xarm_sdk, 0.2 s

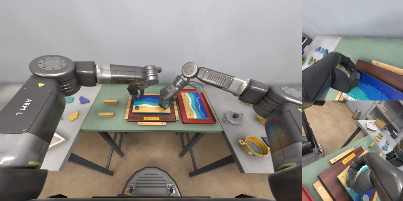R 447 -89 77, 0 1 -100, -36 93 1, 17, tips 15 30 124, 23 61 125, 6 62 125, -10 42 56, -22 41 51. L 536 79 76, 1 0 -100, -59 -80 -1, 18, tips 15 -30 124, 24 -63 125, 6 -62 125, -10 -43 56, -22 -42 51. Base. Head 0 46. Camera 92 -1 526, 66 0 -75, 0 -100 0
right.set_servo_cartesian([447.0, -89.2, 76.6, 179.7, 0.1, -158.7])
right.set_gripper_position(150)
right.move_thumb(15.4, 29.8, 124.1)
right.move_index(23.5, 61.4, 125.2)
right.move_middle(5.9, 62.2, 125.4)
right.move_ring(-10.1, 42.4, 56.1)
right.move_little(-21.9, 41.5, 50.8)
left.set_servo_cartesian([535.5, 79.4, 76.3, -179.6, -0.2, -36.5])
left.set_gripper_position(157)
left.move_thumb(15.1, -29.6, 124.2)
left.move_index(23.6, -62.8, 125.3)
left.move_middle(5.9, -62.0, 125.0)
left.move_ring(-10.1, -42.9, 55.8)
left.move_little(-21.9, -41.5, 50.8)
base.move(0.0, 0.0, 0.0)
head.move(0.0, 46.2)

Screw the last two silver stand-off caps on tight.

right.set_servo_cartesian([447.0, -88.8, 75.5, 179.7, 0.1, -158.7])
right.set_gripper_position(17)
right.move_thumb(17.2, 46.2, 119.2)
right.move_index(22.7, 53.2, 123.2)
right.move_middle(5.9, 53.8, 122.2)
right.move_ring(-10.2, 42.6, 56.0)
right.move_little(-21.5, 41.5, 50.7)
left.set_servo_cartesian([534.4, 80.9, 75.6, -179.6, -0.2, -36.5])
left.set_gripper_position(20)
left.move_thumb(16.7, -42.1, 121.1)
left.move_index(22.5, -56.4, 123.3)
left.move_middle(5.8, -56.9, 123.0)
left.move_ring(-10.7, -42.4, 56.2)
left.move_little(-21.3, -41.0, 51.3)
base.move(-0.1, -0.1, 0.0)
